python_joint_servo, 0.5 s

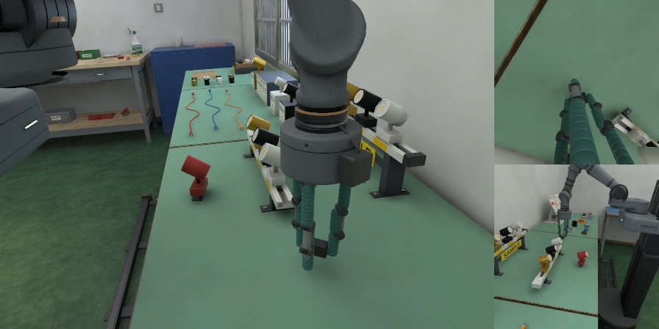R joints -24 34 50 112 -5 21 80, 545 7 52, 0 0 -100, -100 10 0, 42. Torso joints 843. Camera 411 -356 382, 10 90 -44, 99 -13 -5
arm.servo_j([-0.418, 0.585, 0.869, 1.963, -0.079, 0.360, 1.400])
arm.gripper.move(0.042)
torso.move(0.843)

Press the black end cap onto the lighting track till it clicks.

arm.servo_j([-0.472, 0.444, 0.817, 2.000, -0.088, 0.382, 1.077])
arm.gripper.move(0.032)
